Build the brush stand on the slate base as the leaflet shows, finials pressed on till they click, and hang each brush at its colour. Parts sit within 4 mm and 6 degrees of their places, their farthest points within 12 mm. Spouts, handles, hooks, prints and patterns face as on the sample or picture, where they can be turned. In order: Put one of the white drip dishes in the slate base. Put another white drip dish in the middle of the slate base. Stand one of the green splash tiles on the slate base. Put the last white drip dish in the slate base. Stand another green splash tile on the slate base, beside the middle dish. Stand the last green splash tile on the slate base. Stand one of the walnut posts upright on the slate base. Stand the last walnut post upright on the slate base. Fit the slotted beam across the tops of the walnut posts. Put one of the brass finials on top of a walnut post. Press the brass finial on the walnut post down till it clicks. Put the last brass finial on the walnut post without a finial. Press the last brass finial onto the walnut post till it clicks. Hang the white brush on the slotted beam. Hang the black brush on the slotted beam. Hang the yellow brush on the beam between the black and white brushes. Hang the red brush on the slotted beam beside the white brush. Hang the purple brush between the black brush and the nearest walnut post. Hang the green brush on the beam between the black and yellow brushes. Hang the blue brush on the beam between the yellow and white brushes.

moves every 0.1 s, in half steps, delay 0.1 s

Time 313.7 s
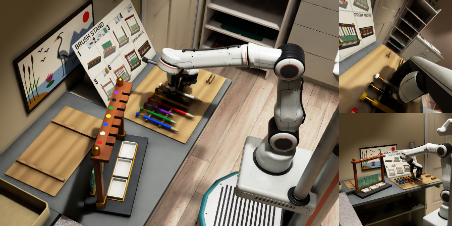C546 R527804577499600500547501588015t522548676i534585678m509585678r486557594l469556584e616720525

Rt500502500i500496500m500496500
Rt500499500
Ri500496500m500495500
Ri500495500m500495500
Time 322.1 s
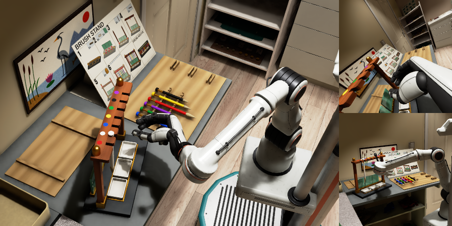C546 R492764486415543532537504593020t521546677i534587678m509587678r486557593l470555584e611724500

R531518598486504466500
R531518598486504466500
R531518598486504464500
R529516600486502464500
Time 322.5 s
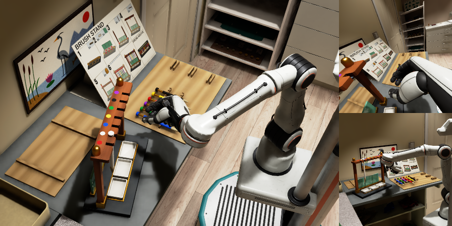C546 R500769507430567527540505592020t521546677i534587678m509587678r486557594l469555585e620720512

R529518600486502466500
R529520600486504466500
R529520600488504466500
R527520599488504466500
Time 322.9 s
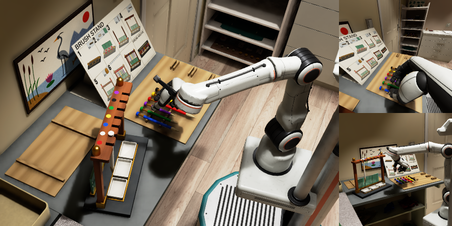C546 R508775528451585519542504591020t521546677i534587678m509587678r486557594l469555585e626718519

R527520599488504466500
R527522599488502466500
R529524600488502466500
R527526599488504466500
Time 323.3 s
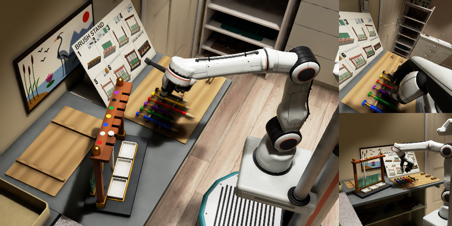C546 R515781549474596509543504590020t521546677i534587678m509587678r486557594l469555585e625718521

R526530597490504467500
R520542579492502473500
R515548555495502480500
R509544529
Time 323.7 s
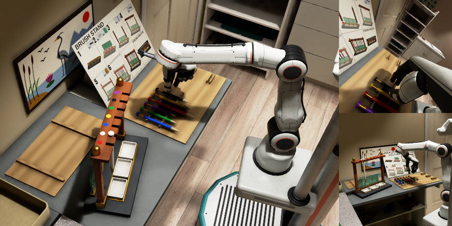C546 R521789567496600499545503589020t521546677i534587678m509587678r486557594l469555585e617720523

R503532511
R502516500
hold
R500498500
